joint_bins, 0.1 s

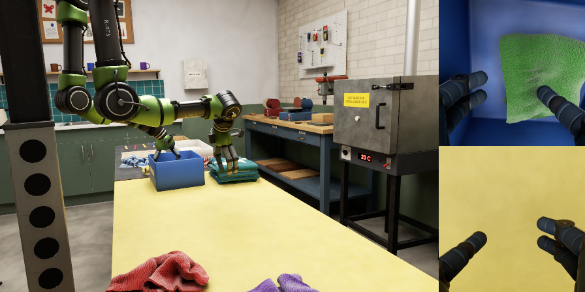R joints 0 -5 96 39 -85 89, 455 -157 952, 10 -2 -99, -4 -100 2, 56, tips 0 -37 145, 12 36 147, -12 36 146. L joints 21 -15 92 29 -44 134, 409 303 879, 3 -1 -100, 98 -17 3, 55, tips 0 37 145, 12 -35 146, -12 -35 146. Torso joints 840. Base. Camera -110 -1116 1227, 49 86 -17, 87 -50 -4

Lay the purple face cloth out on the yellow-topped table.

128 128 128 128 128 128 113 128 128 128 128 128 128 128 128 128 127 128 132 123 123 133 110 128 128 128 128 128 128 128 128 128 128 128 128 128
